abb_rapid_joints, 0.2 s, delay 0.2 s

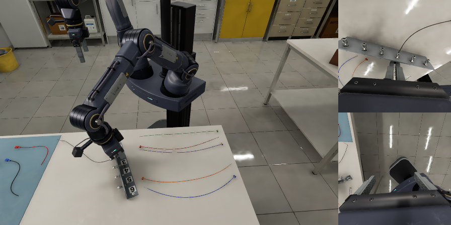R joints -42 11 -18 93 -15 85 64, 388 -133 255, 0 1 -100, -61 -79 0, 110. L joints -13 57 -40 57 6 85 152, 558 301 54, -28 7 -96, -24 -97 0, 5. Torso joints 480. Camera 767 721 634, -57 -50 -66, -66 75 0
T_ROB_R: MoveAbsJ [-42.3,11.1,-18.3,93.3,-14.5,84.6,64.2], vmax, fine, tool0;
T_ROB_R: g_MoveTo 110.0;
T_ROB_L: MoveAbsJ [-12.6,56.8,-40.4,57.1,5.8,84.6,152.1], vmax, fine, tool0;
T_ROB_L: g_MoveTo 4.6;
Set_torso [480.2];

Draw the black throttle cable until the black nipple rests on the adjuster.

T_ROB_L: MoveAbsJ [-12.7,56.9,-40.3,56.9,5.8,84.7,152.2], vmax, fine, tool0;
T_ROB_L: g_MoveTo 15.6;
